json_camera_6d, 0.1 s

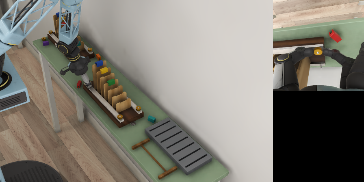R -265 -44 2001, 25 67 70, -41 -58 71, 23, tips 0 -25 158, 30 125 157, 0 21 160, -30 125 157. Base. Camera 1284, 0 -77 -63
{"arm": {"position": [-0.265, -0.044, 2.001], "rotation": [-0.875, 0.464, -0.135, -0.414, -0.575, 0.706], "gripper": 0.023, "thumb": [0.000, -0.025, 0.158], "index": [0.030, 0.125, 0.157], "middle": [0.000, 0.021, 0.160], "ring": [-0.030, 0.125, 0.157]}, "base": [0.000, 0.000, 0.000]}

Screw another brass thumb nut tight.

{"arm": {"position": [-0.265, -0.044, 2.001], "rotation": [-0.876, 0.464, -0.135, -0.414, -0.575, 0.706], "gripper": 0.006, "thumb": [0.000, -0.016, 0.153], "index": [0.030, 0.119, 0.162], "middle": [0.000, 0.005, 0.152], "ring": [-0.030, 0.119, 0.162]}, "base": [0.000, 0.000, 0.000]}
